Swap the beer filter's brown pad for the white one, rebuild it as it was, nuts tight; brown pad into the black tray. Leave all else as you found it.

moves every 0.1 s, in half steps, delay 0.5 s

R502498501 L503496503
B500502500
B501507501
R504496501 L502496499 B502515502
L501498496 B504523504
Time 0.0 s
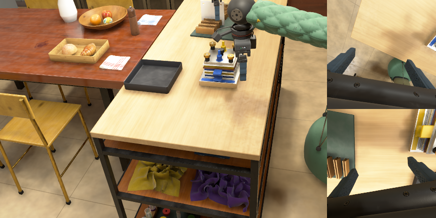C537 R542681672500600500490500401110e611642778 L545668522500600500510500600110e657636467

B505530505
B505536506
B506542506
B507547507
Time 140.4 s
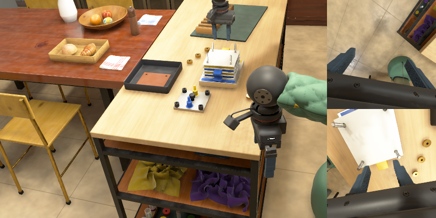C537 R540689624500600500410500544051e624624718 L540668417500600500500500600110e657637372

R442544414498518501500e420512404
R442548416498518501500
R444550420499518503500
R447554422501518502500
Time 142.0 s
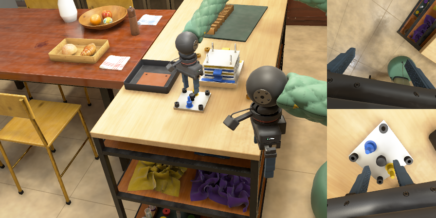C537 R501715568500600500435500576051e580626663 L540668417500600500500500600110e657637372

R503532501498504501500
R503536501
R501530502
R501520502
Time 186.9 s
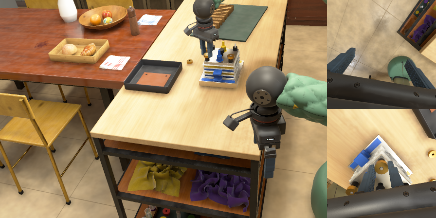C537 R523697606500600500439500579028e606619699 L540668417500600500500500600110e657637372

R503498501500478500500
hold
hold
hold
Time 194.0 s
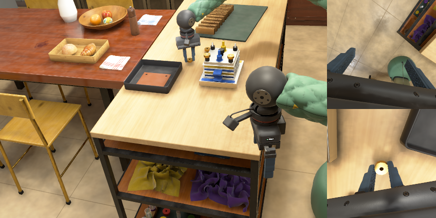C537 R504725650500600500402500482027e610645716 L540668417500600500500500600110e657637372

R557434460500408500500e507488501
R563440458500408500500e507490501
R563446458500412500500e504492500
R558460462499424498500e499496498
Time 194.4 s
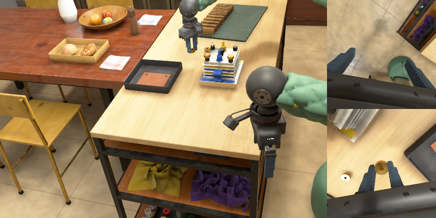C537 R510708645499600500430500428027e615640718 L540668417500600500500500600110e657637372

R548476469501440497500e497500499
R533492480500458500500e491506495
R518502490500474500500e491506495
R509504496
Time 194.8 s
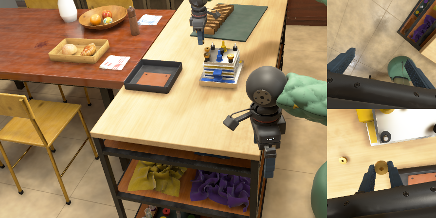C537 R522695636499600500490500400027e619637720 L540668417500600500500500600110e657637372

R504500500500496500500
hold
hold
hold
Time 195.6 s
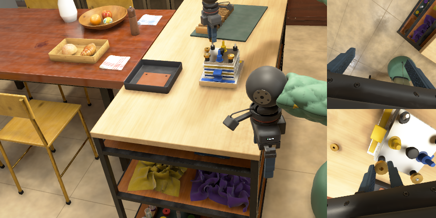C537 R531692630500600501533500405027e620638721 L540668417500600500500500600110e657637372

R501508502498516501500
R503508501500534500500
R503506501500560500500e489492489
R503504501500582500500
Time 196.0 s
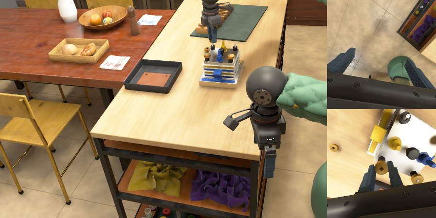C537 R532693630500600501532501405027e620638721 L540668417500600500500500600110e657637372

R503502501500590500500e491488489
R503502501500588500500
R503500501500556500500
R503498501498522501500
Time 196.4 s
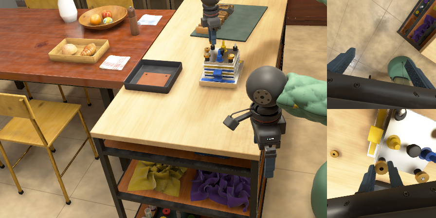C537 R531695630500600500507500400027e620638721 L540668417500600500500500600110e657637372

hold
hold
R503498501500500500513
hold
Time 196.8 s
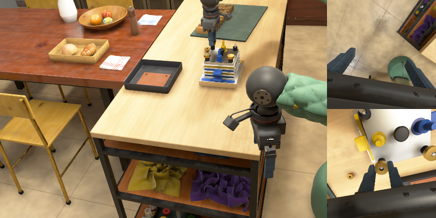C537 R531696630500600500455500411027e620636721 L540668417500600500500500600110e657637372

hold
hold
hold
hold
R502498504500498500500
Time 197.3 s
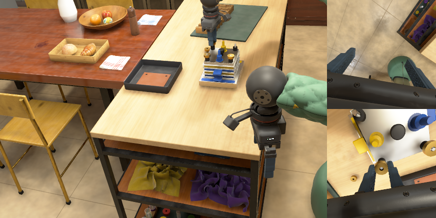C537 R531696630500600500451500413028e620636721 L540668417500600500500500600110e657637372

R504500509500496500500
R504502516498492501500
R493500520498490501500e494504496
R481498526500490500500e491500493
R484498533502492499500
R496500541500492500500
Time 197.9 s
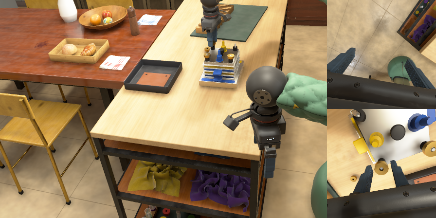C537 R531696630500600500452500413040e620636721 L540668417500600500500500600110e657637372

R514500542500490500500
R528498536502488499500
R537496515502488499500
R540496496501488497500
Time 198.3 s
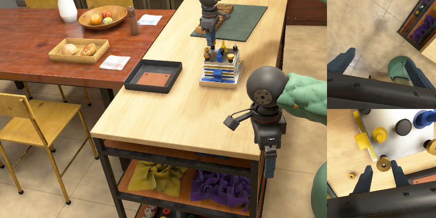C537 R529696633500600500458500409042e621637722 L540668416500600500500500600110e657637372

R536496487499490498500
R530498483499490498500
R521498472500488500500e486492488
R509498466500488500500e476488480
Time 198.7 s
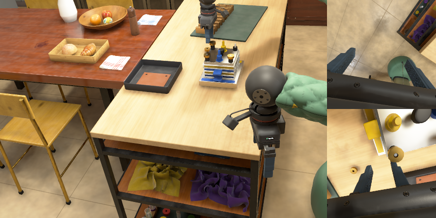C537 R531697641499600500464500407040e626639726 L540667418500600500500500600110e657637372

R492498462498490501500e467490475
R478496468498492501500
R464496483498492501500
R456496499499492503500
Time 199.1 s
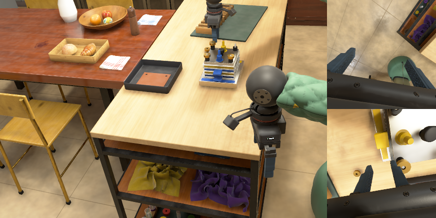C537 R538697639500600500471500404039e628639727 L540668417500600500500500600110e656637372

R459496511499492503500
R468496518501492502500
R479496526501490502500
R487496536501490502500
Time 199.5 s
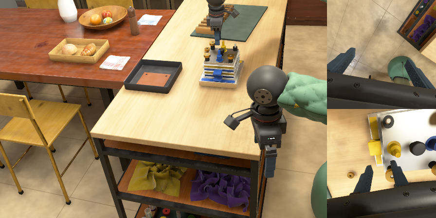C537 R536697631501600500479500402041e622638723 L540668416500600500500500600110e656637372

R503498542500490500500e508504508
R519498540502490499500
R532496525502490499500
R538496508502490499500
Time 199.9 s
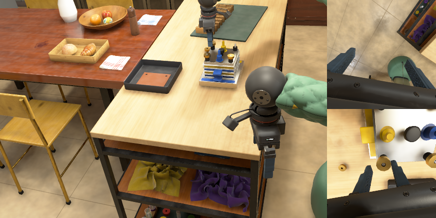C537 R528697633500600500485500401042e619639721 L540668417500600500500500600110e657637372

R540496496501488497500
R535498491499488498500
R527498477499490498500
R517498469500490500500
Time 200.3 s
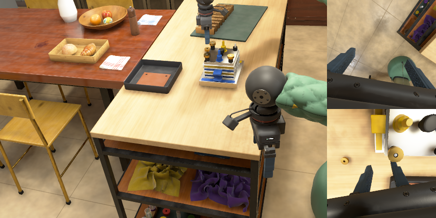C537 R528697640499600500491500400040e624640725 L540668417500600500500500600110e657637372

R502498460498488501500
R488496462498490501500e467490475
R470496471498492501500e463488470
R457496486499492503500
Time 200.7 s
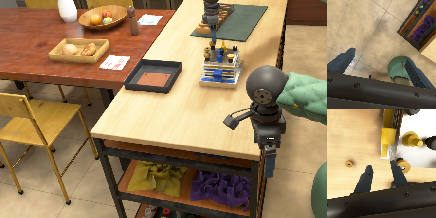C537 R535697640500600500499500400039e627641727 L540668417500600500500500600110e657637372

R456496499499492503500
R466498506499492503500
R472496521501492502500
R481496532501492502500
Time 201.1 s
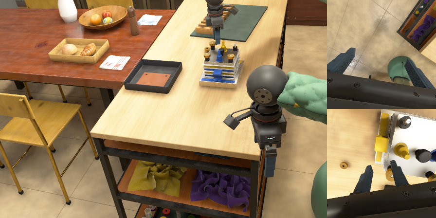C537 R537697634501600501506501400040e624640725 L540668417500600500500500600110e656637372

R493496540500490500500
R511496541500490500500e510504509
R529496538502490499500
R546496531502488499500
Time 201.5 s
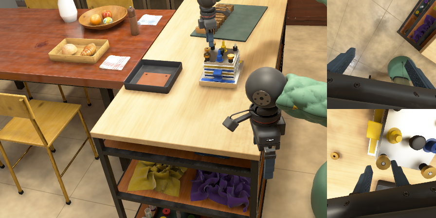C537 R528697631500600500513500401041e618639721 L540668416500600500500500600110e657637372

R552496510502488499500
R548498490500490500500
R533500466499490498500
R516500452499490498500e471490478
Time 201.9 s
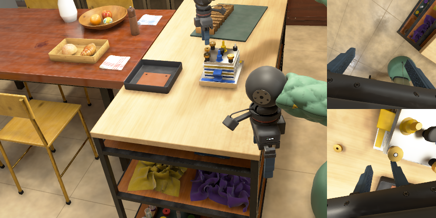C537 R524697638500600499518499402040e620640723 L540668417500600500500500600110e657637372

R489500453500490500500e457484466
R470498461500490500500
R474498479
R491498493
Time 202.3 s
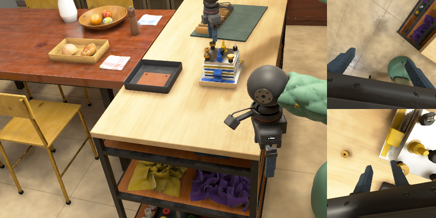C537 R535696640499600500527500404040e626642727 L540668417500600500500500600110e657637372

hold
R503496503
R503496501500500500460
hold
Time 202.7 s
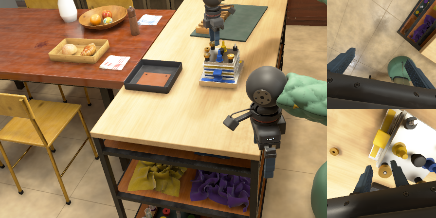C537 R532697630500600500534500406040e619639721 L540668417500600500500500600110e656637372

hold
hold
hold
hold
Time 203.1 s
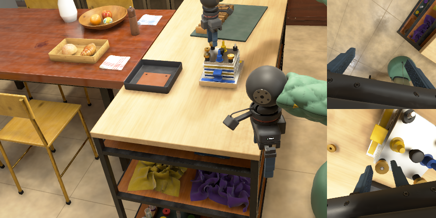C537 R531697630500600500533500406040e619639721 L540668417500600500500500600110e657637372

R501498502500508500500
R501498502500546500500
R501498502498584501500e494490492
R501498502499590503500
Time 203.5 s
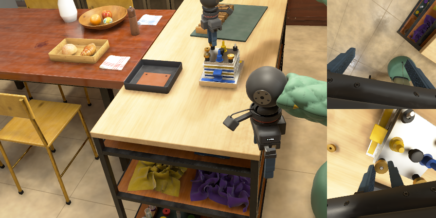C537 R531697630500600500534500406028e619639721 L540668417500600500500500600110e657637372

R502498504501580502500
R503498503500574500500e493488490
R503498501500572500500
R503498501500570500500
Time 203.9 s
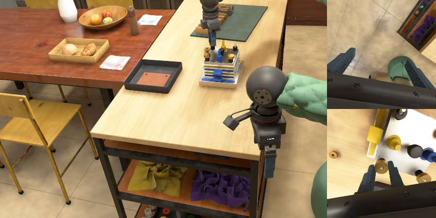C537 R531697630501600500512500401028e619639721 L540668417500600500500500600110e657637372

R503498501500570500500e491488489
R503498501500570500500
R503498501500572500500
R503498501500572500500e493488490
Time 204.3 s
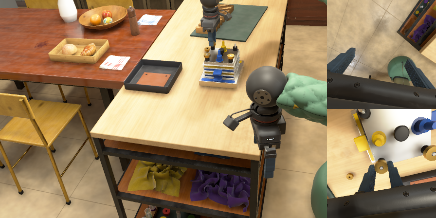C537 R531697630500600500449500414027e620635720 L540668417500600500500500600110e657637372

R501498502500570500500
R501498502500570500500
R501498502500572500500e493486488
R501498502500570500500
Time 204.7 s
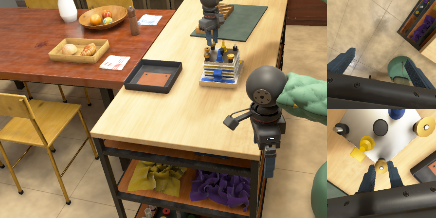C537 R531697630500600500413500451027e621633720 L540668417500600500500500600110e657637372

R501498502500572500500
R501498502500570500500e493486488
R501498502500568500500
R501498502500552500500
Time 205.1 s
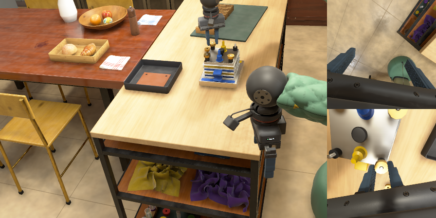C537 R531697630500600500400500500027e621630719 L540668417500600500500500600110e657637372

R501498502500534500500
R501498502500526500500
R501498502500524500500
R503498501500490500500
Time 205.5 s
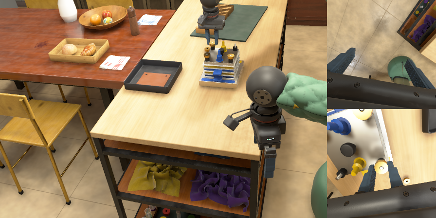C537 R531697630500600500413500549027e622627718 L540668417500600500500500600110e656637372

hold
hold
hold
hold
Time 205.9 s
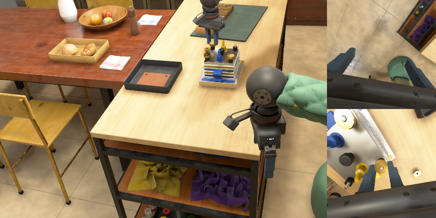C537 R531697630500600500425500566027e622626718 L540668417500600500500500600110e656637372

R503498501500498500515
hold
hold
hold
hold
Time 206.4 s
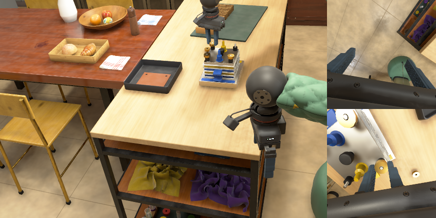C537 R531697630501600500421500561027e622627718 L540668417500600500500500600110e657637372

hold
R502494504
R502488504
R502478506498498501500
R502464510500492500500e499490494
R499466533500480500500e506500504
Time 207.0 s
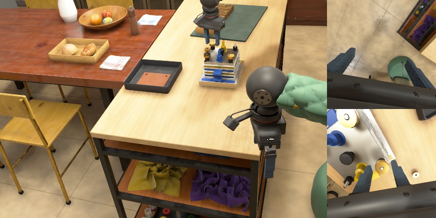C537 R531697630501600500420500560042e622627718 L540668417500600500500500600110e657637372

R496486567500464500500e519520524
R496512597498452501500e527540538
R495536606500446500500e528550540
R495550605500444500500e527554538
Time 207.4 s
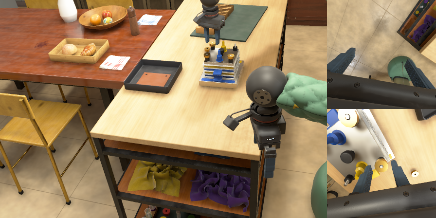C537 R531694631500600500420500559042e623626718 L540668417500600500500500600110e657637372

R494558603500444500500e523554534
R494560594501444502500e521548528
R497568586501446502500e516546523
R497564569500452500500
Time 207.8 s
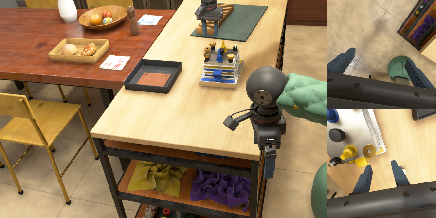C537 R530693645500600500406500535042e630632726 L540668417500600500500500600110e656637372

R499558553500460500500
R499546533501472502500
R503532516501482502500
R502514504500490500500
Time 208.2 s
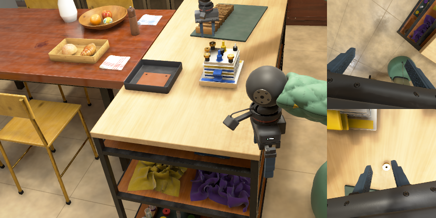C537 R529706666500600500400500495042e637643734 L540668417500600500500500600110e657637372

R503504501
hold
hold
hold
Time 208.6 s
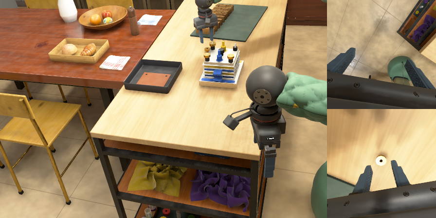C537 R528718676500600500405500469042e639649736 L540668417500600500500500600110e657637372

hold
hold
R501496497
hold
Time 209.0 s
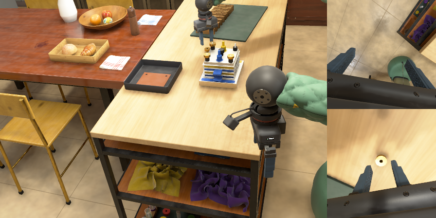C537 R528719676500600500406500467042e639650736 L540668417500600500500500600110e656637372

hold
R501498502
hold
R503500501
R503506501
R503518503
R503532503
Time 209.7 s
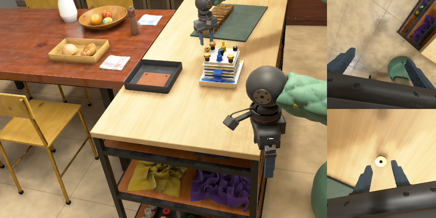C537 R528719676500600500406500467042e639649736 L540668417500600500500500600110e657637372

R503538503e484506494
R502532504
R503520501
R502508499
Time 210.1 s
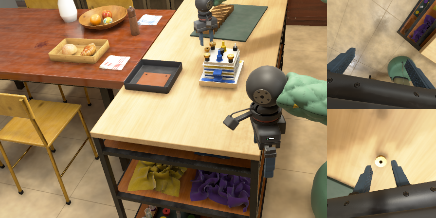C537 R528721676500600500406500467042e639650736 L540668417500600500500500600110e657637372

hold
hold
R503498501
hold
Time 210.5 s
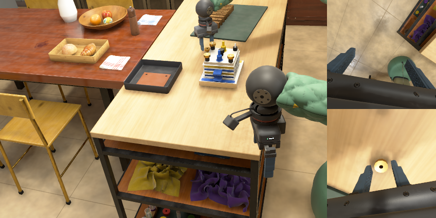C537 R528728676500600500406500467042e638652736 L540668417500600500500500600110e656637372

hold
R503496501500500500460
R502496499500500500460
R500496500501500502460
R501498502501500502471
R503498501500500500500
hold
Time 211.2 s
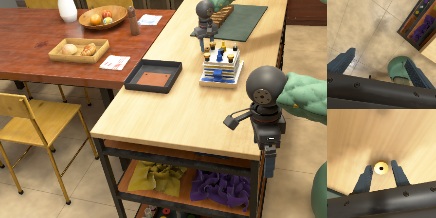C537 R528729676500600500406500467042e638652736 L540668417500600500500500600110e657637372

hold
hold
hold
hold
